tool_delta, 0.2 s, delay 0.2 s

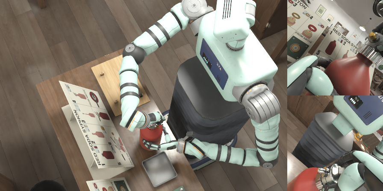R 62 1425 507, -1 100 0, 93 1 38, 36, tips 13 15 104, 17 64 105, 3 63 104. L 71 1530 494, -66 9 75, 75 0 66, 81, tips 13 13 102, 18 -90 103, 4 -91 105. Base. Camera 1677, 2 91 40, 100 -2 0

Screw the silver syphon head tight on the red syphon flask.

R501499505500500500485t506538485i499476494m501488497 L500499500500500500493t500473504i500520505m499513501 B500500500
